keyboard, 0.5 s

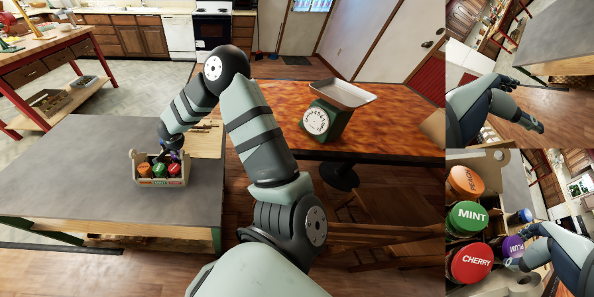R -202 529 444, 12 99 6, -56 1 83, 43, tips 13 11 105, 21 66 106, 5 66 106, -8 36 47. L -544 358 -79, 0 100 0, 77 0 -64, 81, tips 13 10 103, 18 -89 104, 3 -89 105, -11 -90 102. Base. Head -50 48. Camera 640, 0 74 67, 100 0 0

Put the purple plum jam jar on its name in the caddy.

R> f16 x15
